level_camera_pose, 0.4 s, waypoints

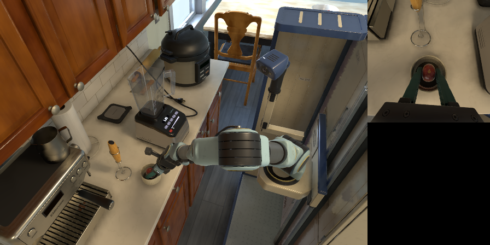R -187 947 622, -52 83 23, 42 1 91, 34. Camera 985, -3 71 70, 100 4 0
R453737405448583523542501591034

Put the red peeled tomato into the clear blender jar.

R453734406448583523542501591033
